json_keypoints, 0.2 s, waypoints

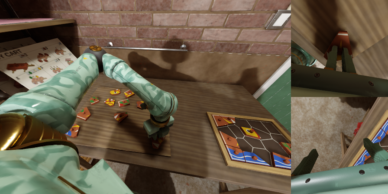R 402 -364 1000, 1 1 -100, 42 91 1, 110. L 371 136 863, 0 0 -100, 91 -42 0, 13. Base. Head 37 42. Camera 174 50 1285, 59 45 -67, 60 -80 0
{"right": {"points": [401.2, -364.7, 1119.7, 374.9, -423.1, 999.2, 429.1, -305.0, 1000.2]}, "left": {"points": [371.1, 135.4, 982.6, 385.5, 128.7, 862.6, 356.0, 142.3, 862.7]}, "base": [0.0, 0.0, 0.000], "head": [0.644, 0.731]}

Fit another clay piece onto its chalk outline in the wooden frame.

{"right": {"points": [401.2, -364.7, 1119.7, 374.8, -423.0, 999.2, 429.1, -304.9, 1000.3]}, "left": {"points": [371.5, 134.1, 994.2, 380.7, 130.9, 874.1, 361.0, 136.5, 874.2]}, "base": [0.0, 0.1, 0.000]}
